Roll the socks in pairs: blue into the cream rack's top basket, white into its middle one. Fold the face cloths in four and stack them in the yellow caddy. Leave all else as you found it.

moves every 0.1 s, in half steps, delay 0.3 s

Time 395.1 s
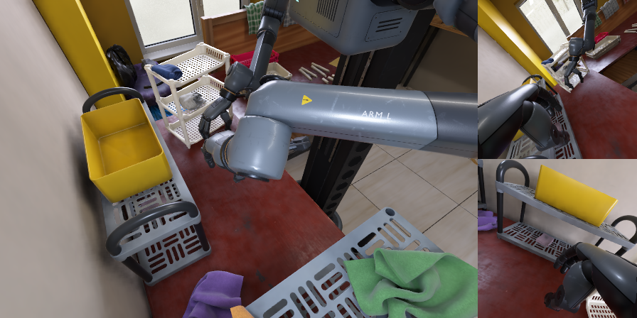C549 R479645404504596473410492458049t517514623i527580625m506580624r484580621e535578508 L495601331494599511552513415040t517481624i526425625m506425624r485424621e594536288

Le505522506
Le512550516
Le516566523
Le514570529
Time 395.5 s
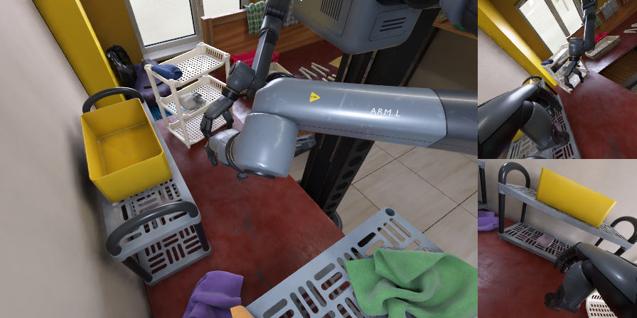C549 R480645404503596473410491458049t517514623i527580625m506580624r484580621e535578508 L496601331493599511552513415040t517481624i526425625m506425624r485424621e594537289

Le510572533
Le505572538
Le502572541
Le499554534
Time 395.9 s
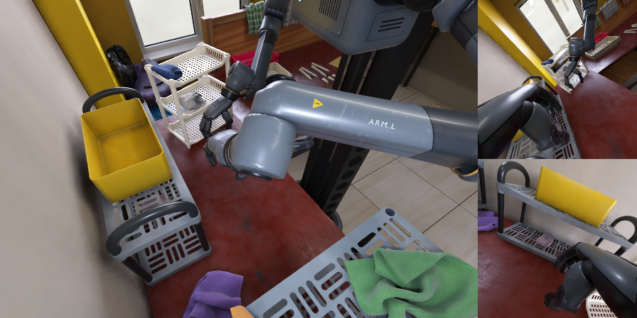C549 R480645404503596473410491458049t517514623i527580625m506580624r484580621e535578508 L496601332493599512551513415040t517481624i526425625m506425624r485424621e597552295

L500500500
L502500499
hold
hold
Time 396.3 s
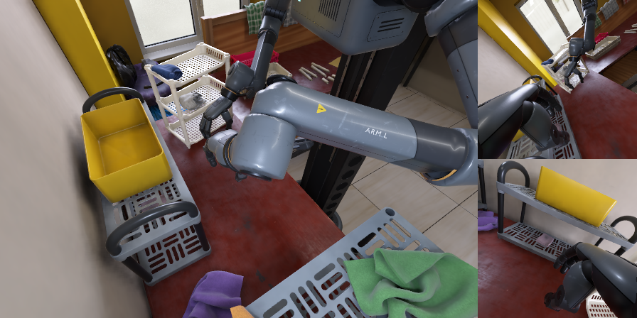C549 R480645404503596473410492458049t517514623i527580625m506580624r484580621e535578508 L496601332493599512552513415040t517481624i526425625m506425624r485424621e597563302

L501498497
L512494488499498498500
L525490474497494499500
L542486459497490499500
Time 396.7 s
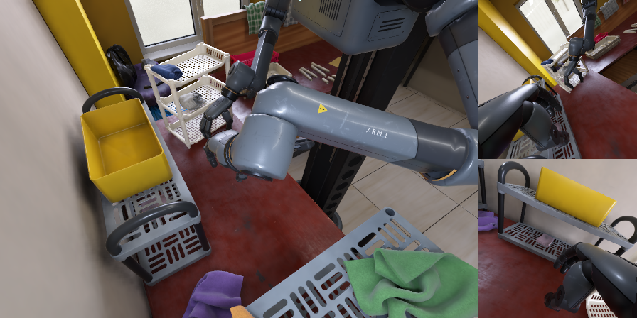C549 R480645404503596473410491458049t517514623i527580625m506580624r484580621e535578508 L496601331493599511552513415040t517481624i526425625m506425624r485424621e597563301

L557484448496488497500
L565486441496486497500
L563488442496486497500
L562490440496488496500
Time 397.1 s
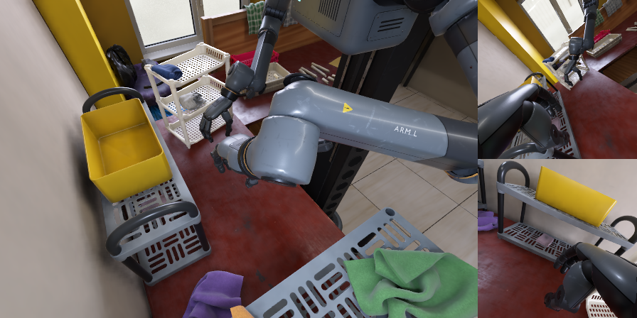C549 R480645404503596473410492458049t517514623i527580625m506580624r484580621e535578508 L503599324493599509556511418040t517481624i526425625m506425624r485424621e604560302

L563492442496488496500
L566496443496488496500
L566498445497488495500
L566500445497488495500
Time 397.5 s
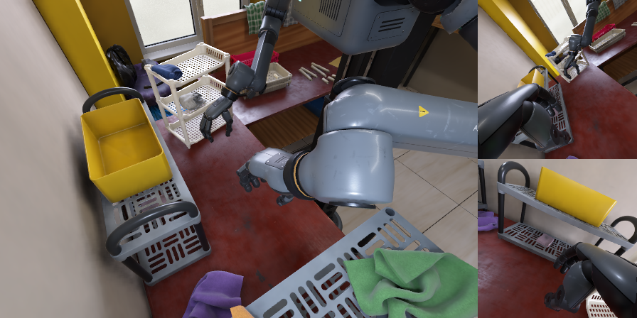C549 R480645404503596473410492458049t517514623i527580625m506580624r484580621e535578508 L518596310495600505565508425040t517481624i526425625m506425624r485424621e620554308

L566504445496488497500
L568510444496488497500
L568512448497488495500
L568514448497488495500
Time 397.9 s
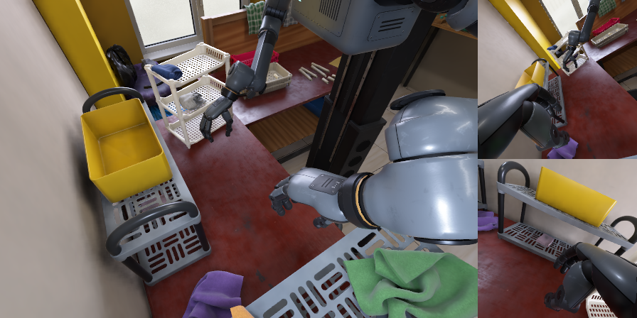C549 R480645404503596473410491458049t517514623i527580625m506580624r484580621e535578508 L531596300497600503571505430040t517481624i526425625m506425624r485424621e627553313

L567516451498490496500
L555516462498492496500
L539512474498494496500
L520506486
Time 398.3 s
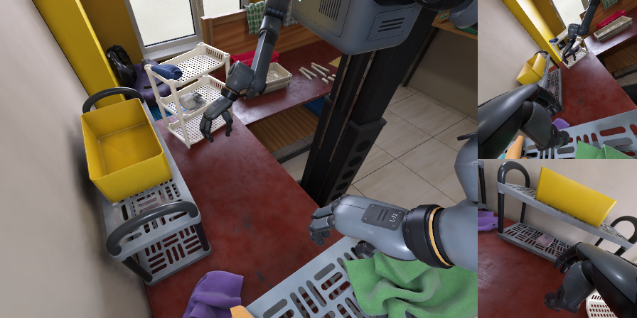C549 R480645404503596473410491458049t517514623i527580625m506580624r484580621e535578508 L546598288499600501577502437040t517481624i526425625m506425624r485424621e634552320

hold
hold
hold
hold
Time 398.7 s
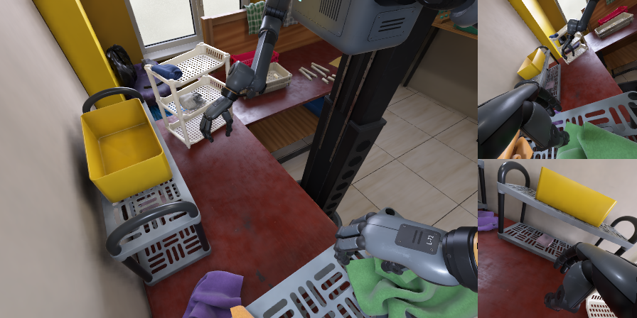C549 R480645404503596473410491458049t517514623i527580625m506580624r484580621e535578508 L553601283500600500579500439040t517481624i526425625m506425624r485424621e637551324

L501504497500504500500t500497500i500503500m500503500r500503500
L502508495500510500500t500494500i500505500m500505500r500505500
L502514490500518500500r500505500
L504518489500520500500t500495500i500505500m500505500r500505500
L504520489500518500500t500496500i500505500m500505500r500505500
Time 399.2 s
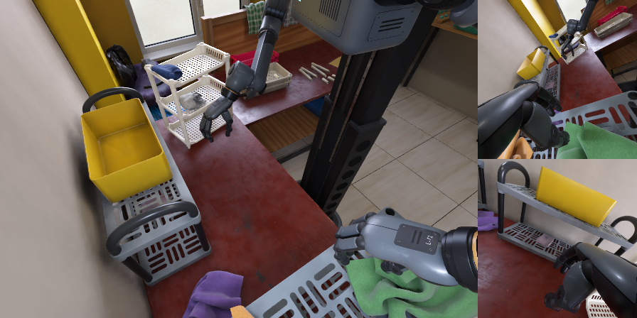C549 R480645404503596473410491458049t517514623i527580625m506580624r484580621e535578508 L553601283500600500578500437038t517480624i526426625m506426624r485426621e636551323

L503522492500516500500t500498500i500501500m500501500
L500522496t500493498i500504499m500501499
L500522500500504500500t500499500i500501500m500501500
L500522500t500494499i500504500m500503500
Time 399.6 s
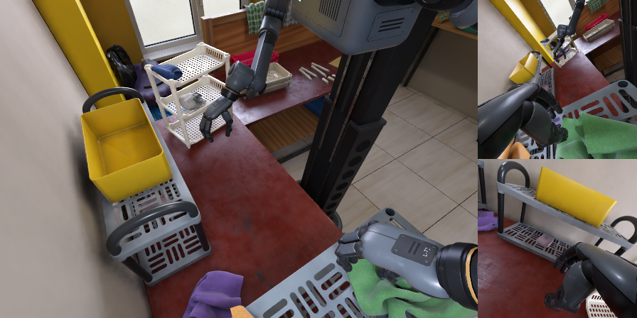C549 R480645404503596473410491458049t517514623i527580625m506580624r484580621e535578508 L554605281500600500569500427025t517474624i525433625m506432624r486432621e633552319

L500524500t501491498i500506499m500504500
L500518500t500501500i500501500m500499500
L501512502t500505501i500498500m500499500
L501506502
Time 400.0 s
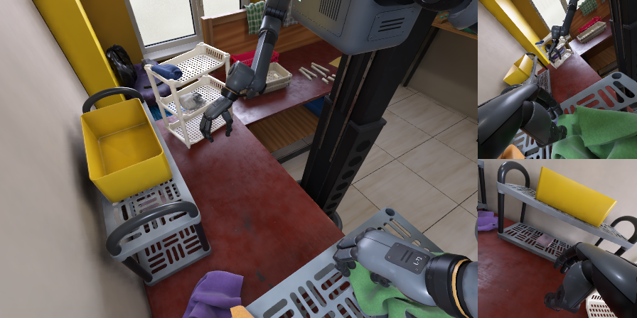C549 R480645404503596473410491458049t517514623i527580625m506580624r484580621e535578508 L554610280500600500566500425021t517471623i525434624m506433624r486433621e632553318

hold
L500500500
hold
hold
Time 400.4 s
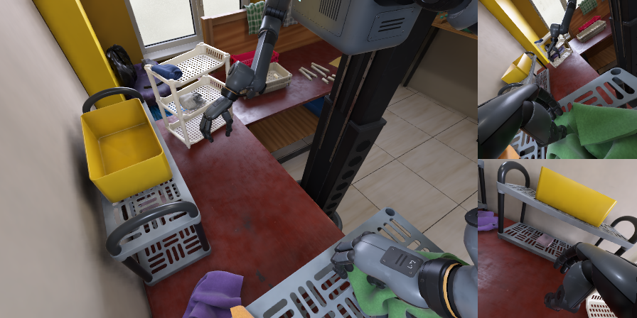C549 R480645404503596473410491458049t517514623i527580625m506580624r484580621e535578508 L554613280500600500566500425022t517472624i525434624m506434624r486433621e632554319

L500504500
L499508498
L499508498
hold
Lt499500500
L500502500i500499501
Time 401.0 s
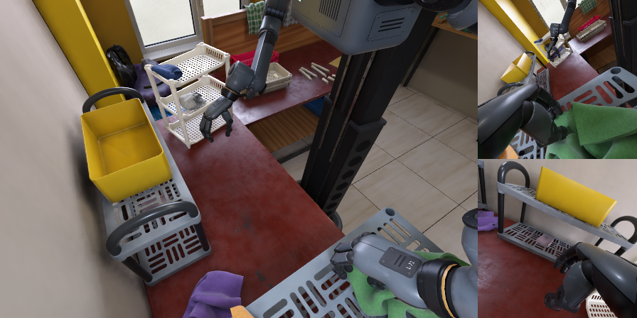C549 R480645404503596473410491458049t517514623i527580625m506580624r484580621e535578508 L554613280500600500566500425022t517472624i525434624m506434624r486433621e632554319

Lt499497500i500501501m500502501r500503500
Lt500495500i500504500m500504500r500505500
Li499506500m500505500
L500504500t500495500i499506500m500505500r500505500
Lt500496500i499505500m500505500r500505500
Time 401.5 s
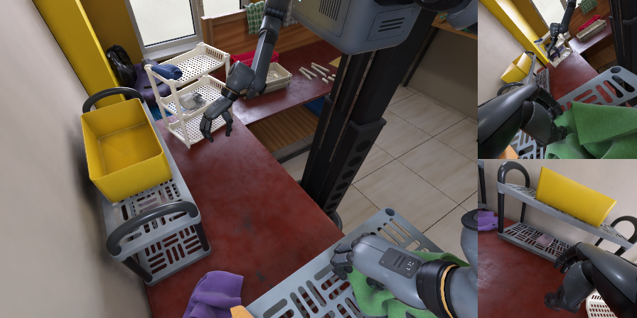C549 R480645404503596473410491458049t517514623i527580625m506580624r484580621e535578508 L554614280500600500566500425019t516470624i525435625m506435625r486436621e631554319

Lt500496500i499506500m500505500r500505500
Lt500495500i499506500m500505500r500505500
Lt500495500i499506500m500505500r500505500
Lt500495500i499507499m500505500r500505500
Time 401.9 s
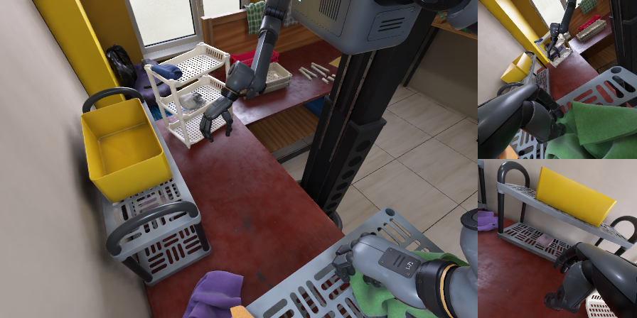C549 R480645404503596473410491458049t517514623i527580625m506580624r484580621e535578508 L554614280500600500566500425007t517466624i524442625m506441625r486442621e631554319

Lt500494500i499507499m500505500r500505500
Lt501493500m500506500r500505500
Lt501492499m500506499r500505500
Lt501493498i500504499m500502499
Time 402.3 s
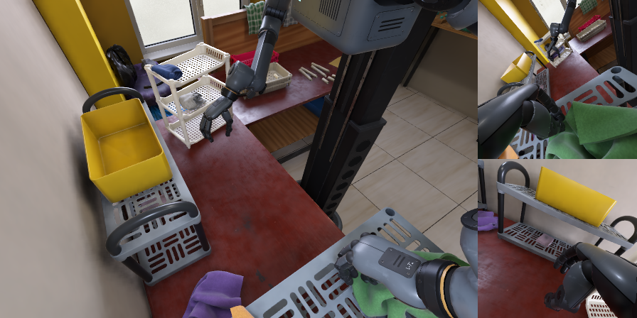C549 R480645404503596473410491458049t517514623i527580625m506580624r484580621e535578508 L554614280500600500566500425000t516463624i524447625m506446625r487447621e631554319

Lt501488496i500505498m500504498
Lt502485495i499506498m500505498
Lm500505498
hold
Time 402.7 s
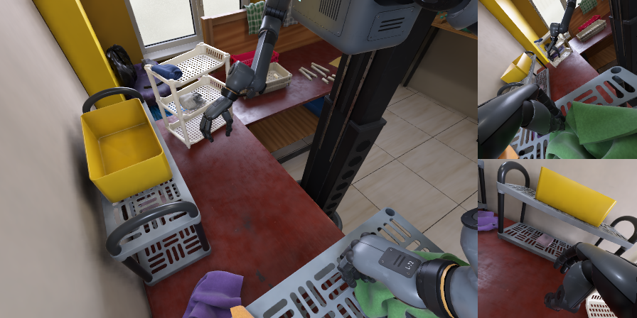C549 R480645404503596473410491458049t517514623i527580625m506580624r484580621e535578508 L554614280500600500566500425000t516459624i524451624m506449625r487452621e631554319

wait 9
L500500500t503485495i499509496m500505497
L500496500t503484494
L500490500i499510496
L499484503
L499482503
L499482503t503485495
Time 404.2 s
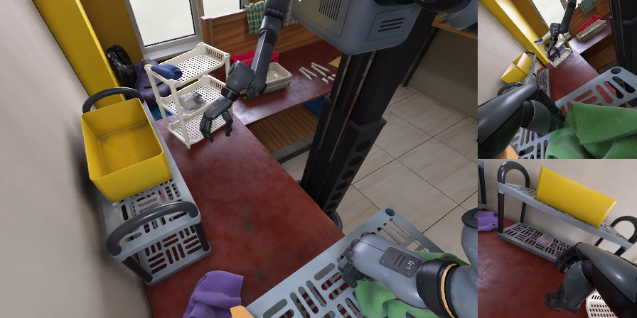C549 R480645404503596473410491458049t517514623i527580625m506580624r484580621e535578508 L554613280500600500566500425000t515457624i524450625m506451624r487452621e632554319

L499480503
L499480503
L499482503t502500500i500499500m500499500r500496500
L498484501
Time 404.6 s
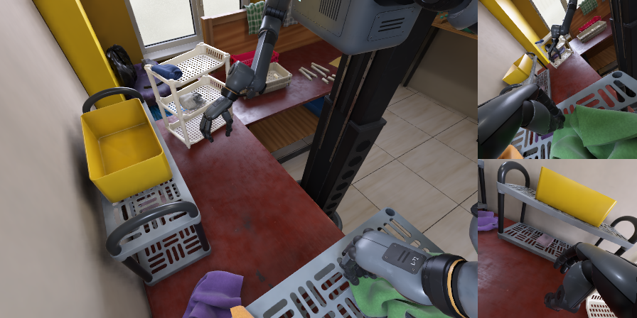C549 R480645404503596473410491458049t517514623i527580625m506580624r484580621e535578508 L554610281500600500566500425000t515457624i524450625m506450625r487452621e632553319

L500486500
L500490500
L501494502
hold
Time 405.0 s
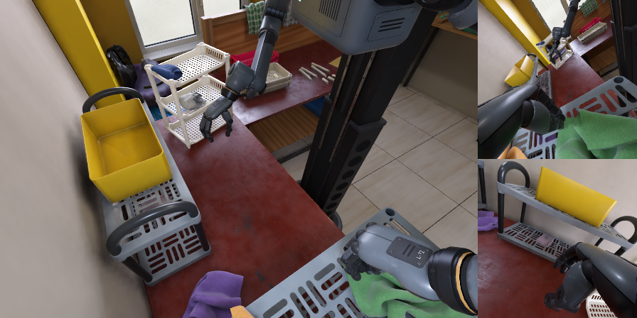C549 R480645404503596473410491458049t517514623i527580625m506580624r484580621e535578508 L554605281500600500566500425000t516458624i524448625m506449625r487449621e633552319

L500500500
hold
hold
hold
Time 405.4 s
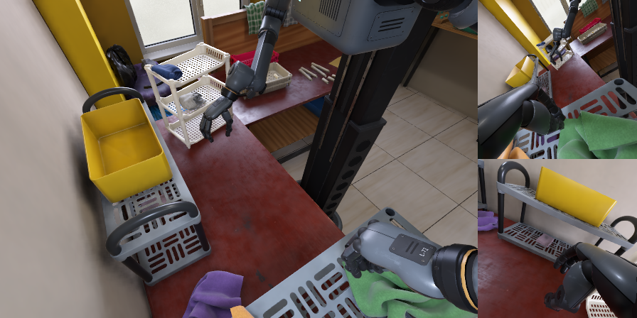C549 R480645404503596473410491458049t517514623i527580625m506580624r484580621e535578508 L554604281500600500566500425000t516458624i524448625m506449625r487449621e633552319

Lt501499499
hold
hold
Lt501497499m500501499
Li500502499
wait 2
L500502500t501502500i500497501m500496501r500496500
L502504499501500502500t500512500i501486501m500488501r499489500
L503506496504500503500t500520500i502480500m500484501r499485500
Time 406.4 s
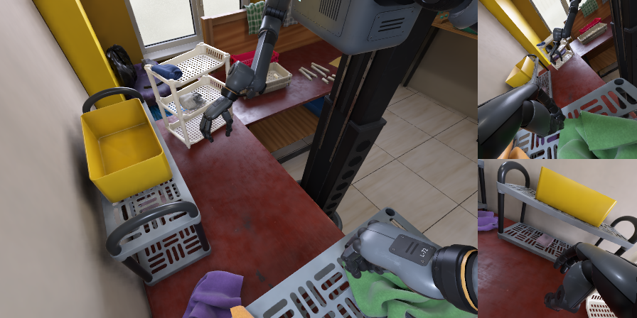C549 R480645404503596473410491458049t517514623i527580625m506580624r484580621e535578508 L554604281500600500566500425000t516458623i524448625m506449624r487449621e633552319

L504508496504500504500t500519500i502482500m500483500r498483500
L504510494504500504500i501489499m500488499r499488500
L504508494504500504500t501504500i500497499
L503506496504500503500e499498498
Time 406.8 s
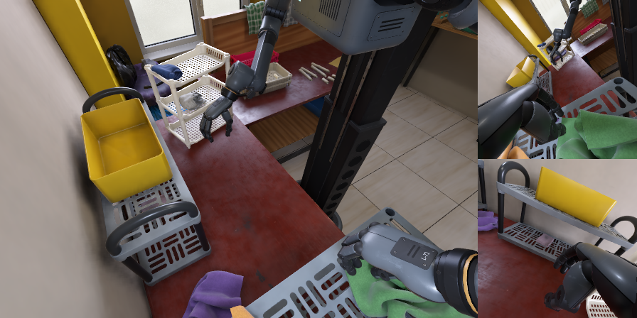C549 R480645404503596473410491458049t517514623i527580625m506580624r484580621e535578508 L554605281499600502566502425020t516471624i525434625m506436625r486437621e633552319

L502506499504500503500m500499500
L502504499
hold
hold
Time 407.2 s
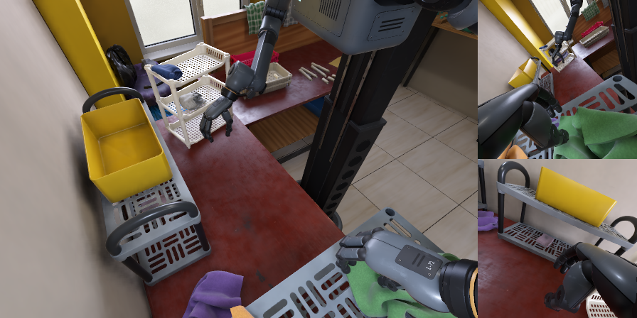C549 R480645404503596473410491458049t517514623i527580625m506580624r484580621e535578508 L555607280496600505566506425035t517479624i526428624m506427624r485427621e632553319

L499504498496496497500t500503500i500497500m500498500r500498500
L499508498496492496500t500505500i500495500m500496500r500495500
L498514501496490496500
L500518500496490497500
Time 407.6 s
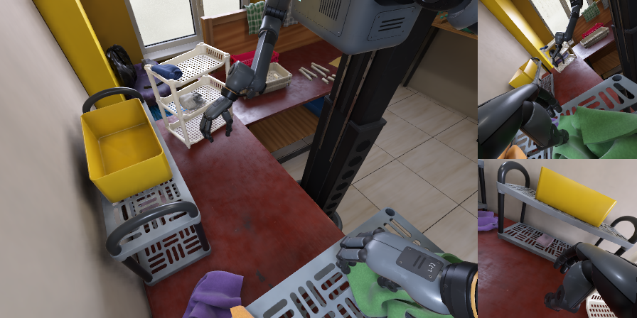C549 R480645404503596473410491458049t517514623i527580625m506580624r484580621e535578508 L555607280495600505566507426035t517479624i526428624m506427624r485427621e632553319

L499520498
L500520500
L500516500
L500512500
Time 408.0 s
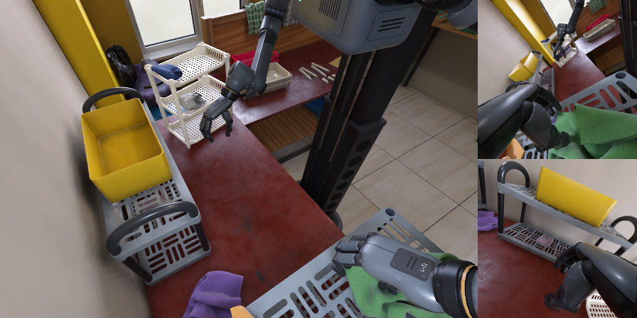C549 R480645404503596473410491458049t517514623i527580625m506580624r484580621e535578508 L555611279498600502571503430043t517483624i526423624m506423624r485423621e633553320

hold
hold
L502504499t500496500i500502500m500502500r500503500
L504506496t500490500i499508500m500508500r501509500
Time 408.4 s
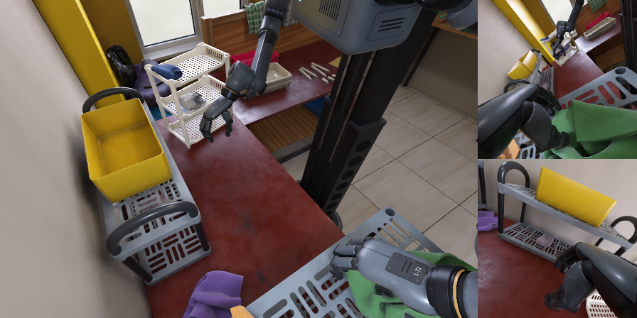C549 R480645404503596473410491458049t517514623i527580625m506580624r484580621e535578508 L554614279498600502572503430044t517484624i526423624m506423624r485423621e632555320

L506504495t500488500i499511500m500511500r501512500
L506504495t500496499i500501500m500499500r500504500
L504506496t501491498i500503499m500501499r500504500
L504504496t502487497i500506499m500502499r500503500
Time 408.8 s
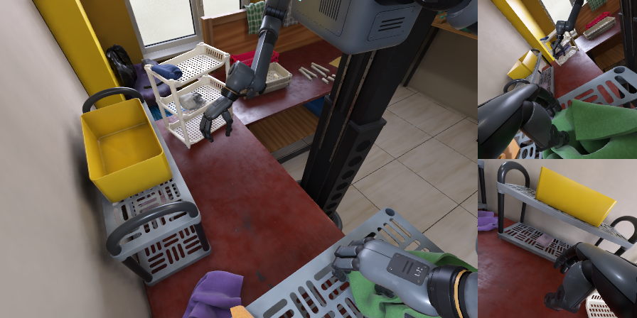C549 R480645404503596473410491458049t517514623i527580625m506580624r484580621e535578508 L555614278498600502572503430031t516477624i526430624m506430624r485430621e632555320

L504504496
L504504496m500504500
Lt500496499i500503499m500503500r500502500
Lt500497499i500503499m500503500r500502500
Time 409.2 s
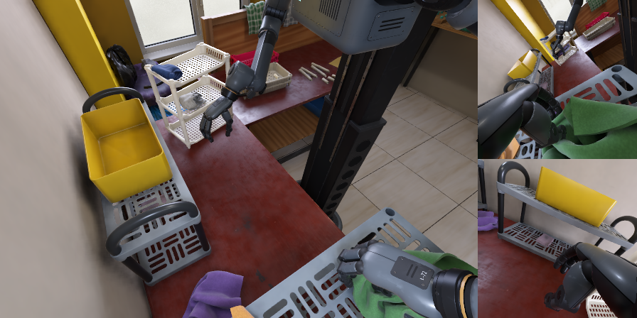C549 R480645404503596473410491458049t517514623i527580625m506580624r484580621e535578508 L556614277498600502572503430015t518465621i525435624m506432623r486435621e632555320

L502502499t500497500r500503500
Li500502500m500502500
Li500502500
Lt500498500m500502500r500502500
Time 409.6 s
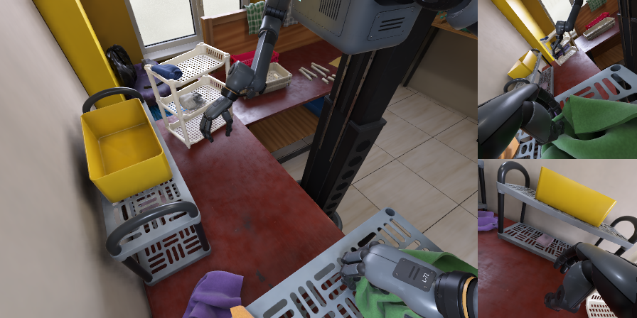C549 R480645404503596473410491458049t517514623i527580625m506580624r484580621e535578508 L556614277498600502571503430008t518462620i525438623m506435623r486437621e632555320

L500500500t500495499i500504500m500503500
Lt500494498i500505499r500502500
Lt501494498m500503500r500502500
Lt501493498i500506499m500503500r500502500
Lr500502500
Lm500503499
Lt501492497i499506498m500503499r500502500
Lm500504499
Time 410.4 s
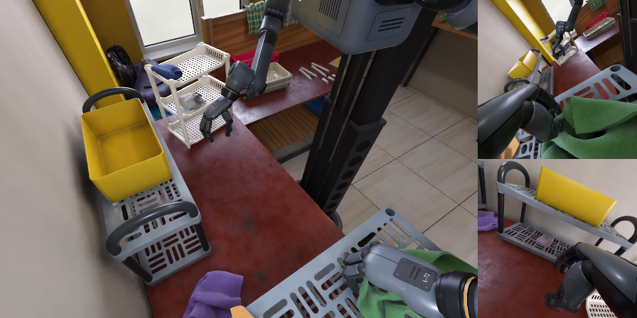C549 R480645404503596473410491458049t517514623i527580625m506580624r484580621e535578508 L557614277498600502572503430003t518459621i525440624m506439624r486441621e632555320

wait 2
L500496500t501491497i499507498r500501500
L500492500
L498486501
L499482503
L499480503r500501500
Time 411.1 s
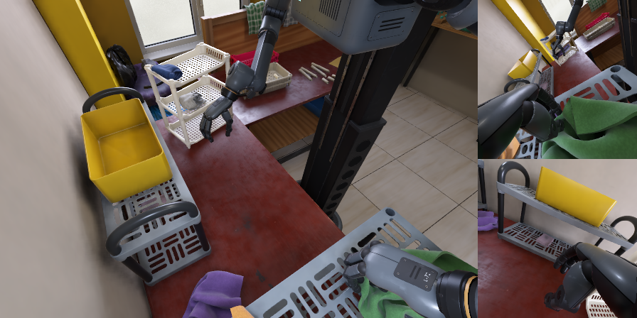C549 R480645404503596473410491458049t517514623i527580625m506580624r484580621e535578508 L557613277498600502572503430002t518459621i525441624m506441624r487444621e632554320

L499480503
L497478504
L497480504
L499480503
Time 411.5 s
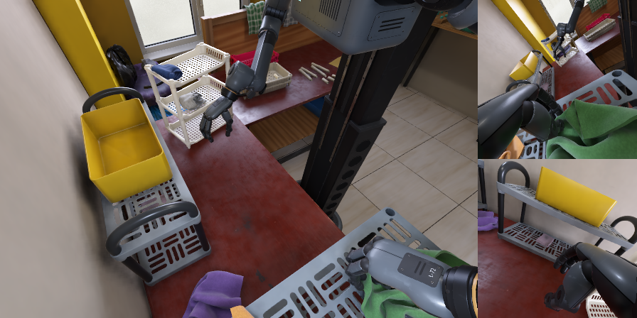C549 R480645404503596473410491458049t517514623i527580625m506580624r484580621e535578508 L556609278498600502572503430002t518459622i525441624m506440624r487445621e633553320

L499480503
L499484503
L499490503
L500494500
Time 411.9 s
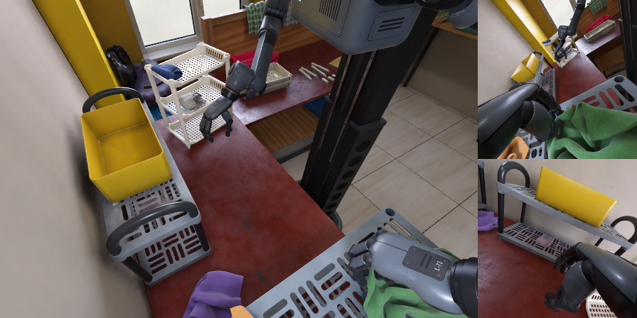C549 R480645404503596473410491458049t517514623i527580625m506580624r484580621e535578508 L556605278498600502572503430002t518459622i525441624m506440624r487445621e634552320

hold
hold
hold
hold
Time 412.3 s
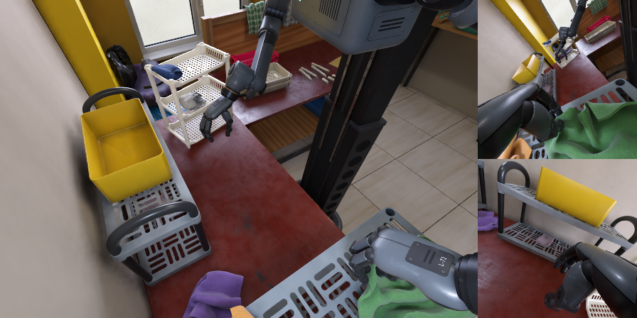C549 R480645404503596473410491458049t517514623i527580625m506580624r484580621e535578508 L556603279498600502572503430002t518459622i525441624m506440624r487445621e634552320

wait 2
L496486504501500502500
L491470509504500503500
L486452516504500503500e504488496
L481440520504500503500e504486496
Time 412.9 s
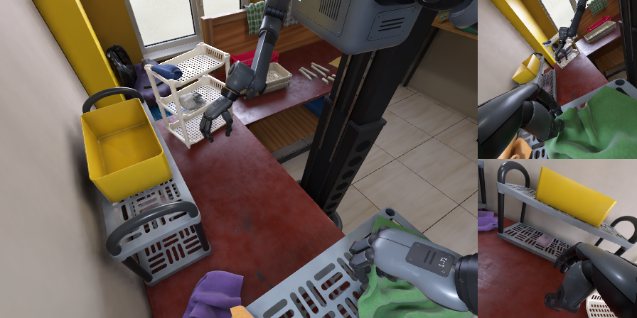C549 R480645404503596473410491458049t517514623i527580625m506580624r484580621e535578508 L556603279498600502572503430002t518459622i525441624m506440624r487445621e634552320

L475438526504500503500e502490495
L469444528504500503500e499494494
L463454534m500504499
L457464539503500501500
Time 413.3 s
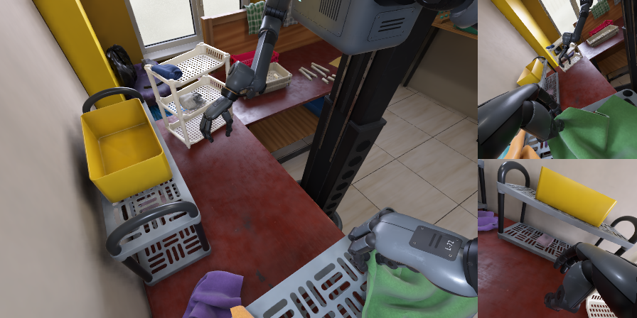C549 R480645404503596473410491458049t517514623i527580625m506580624r484580621e535578508 L552592282495600505571507430002t518459621i525441624m506440624r487445621e635549319

L450476543502496499500
L445484543504494498500t501490497
L443486544504494496500
L443488542506492495500i499508498
